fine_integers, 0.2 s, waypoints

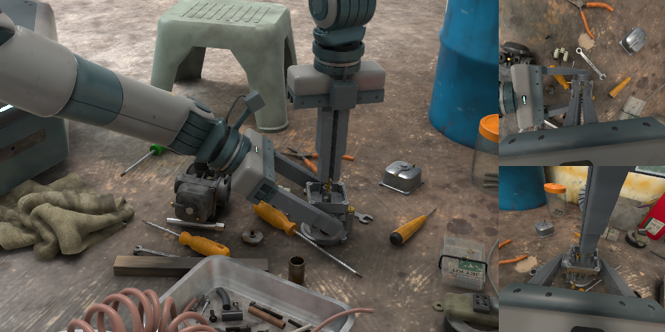R 756 187 45, 73 42 -54, 50 -87 0, 88. L 753 183 112, 0 0 -100, 75 67 0, 6. Camera 1064 -588 590, -44 75 -50, 86 51 1
75585,18664,4485,-24744,-6675,-13476,8783,75259,18325,11165,-12831,-28664,-67,598

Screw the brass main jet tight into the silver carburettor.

75541,18678,4504,-24708,-6622,-13391,7974,75291,18387,11223,-19480,-24639,-52,719
